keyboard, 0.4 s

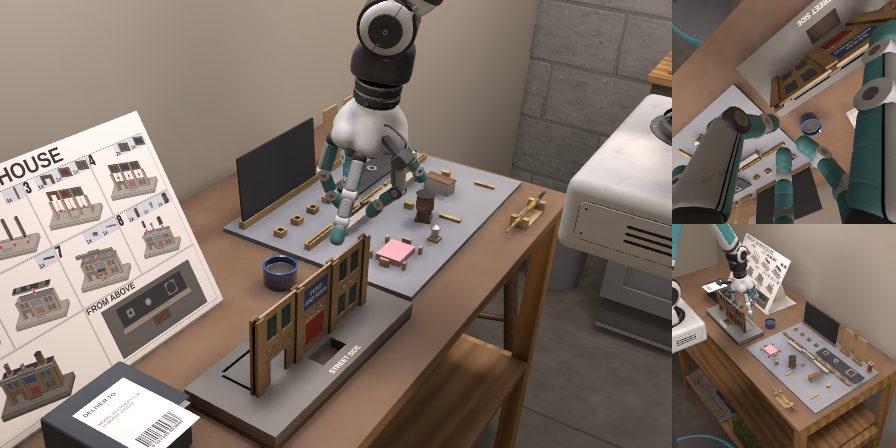R 51 504 952, -9 99 6, -83 -11 55, 27, tips 0 -22 147, 107 -35 134, 13 17 146, -13 17 146, -109 -36 133. Base. Camera 690, 2 49 87, 100 -4 0

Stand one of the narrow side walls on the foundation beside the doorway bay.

> a5 r16 w89 index 4 -1 -4
